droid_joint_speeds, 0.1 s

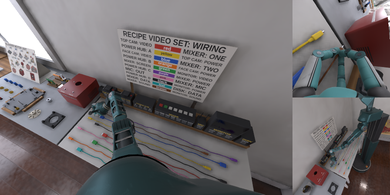R joints -3 43 43 48 -91 -5, 667 206 32, 55 65 -52, 83 -36 42, 1, tips 0 -13 152, 1 0 146, -11 6 152. Torso joints 673. Base. Head -18 50. Camera 104 -23 714, 61 -20 -76, -30 -95 0

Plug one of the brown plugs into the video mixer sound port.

[0.01, 0.00, 0.02, 0.00, -0.02, 0.01, 1.00, 0.000, 0.000, 0.000, 0.000, 0.000, 0.000, 0.000, 0.000, 0.000, 0.000, 0.000, 0.000, 0.00, 0.00, 0.00]
